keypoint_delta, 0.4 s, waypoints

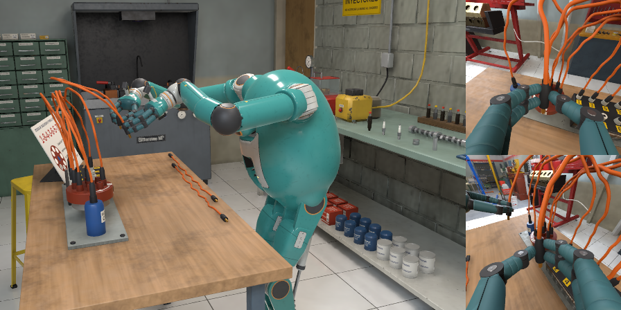R -422 303 1761, -20 38 -90, -98 -2 21, 9, tips 0 -19 145, 12 7 146, -12 7 146. L -345 297 1570, -74 45 -50, -56 0 83, 10, tips 0 16 145, 12 -11 146, -12 -11 145. Base. Camera 595, 0 25 97, 100 1 0

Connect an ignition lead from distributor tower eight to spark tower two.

R467584484468458494487458493t500520492i500481489m500487494 L443576537518449441515450462t500475487i500524487m500517492 B500500500
